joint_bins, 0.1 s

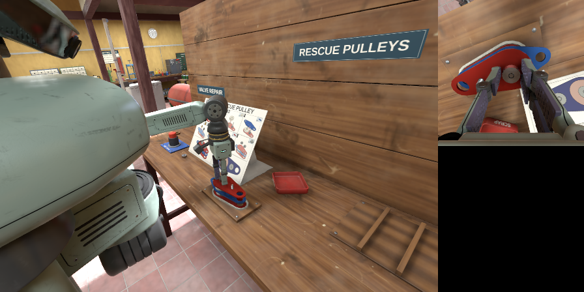R joints -71 101 68 127 68 101 157, 573 34 78, 0 0 -100, 60 80 0, 32. Torso joints 606. Base. Camera 123 -324 467, 71 57 -42, 59 -80 -8

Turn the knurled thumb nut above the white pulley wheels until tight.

126 135 132 128 125 121 88 67 128 128 128 128
